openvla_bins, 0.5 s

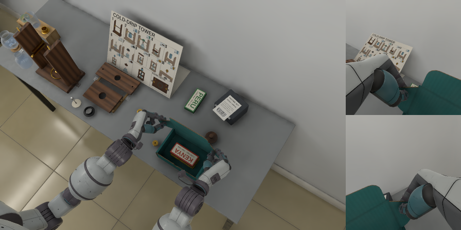R 174 155 1323, 5 -48 88, 95 -26 -20, 0, tips 20 48 153, 25 66 155, 9 54 82. L -46 24 1406, 80 -3 60, 21 95 -23, 0, tips 20 -44 152, 25 -63 154, 9 -54 80. Base. Camera 1461, -9 -41 -91

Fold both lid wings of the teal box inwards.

113 130 128 128 104 189 0 128 127 128 128 128 128 128 129 126 131 141 122 79 122 84 0 129 129 129 128 128 128 128 128 128 128 128 128
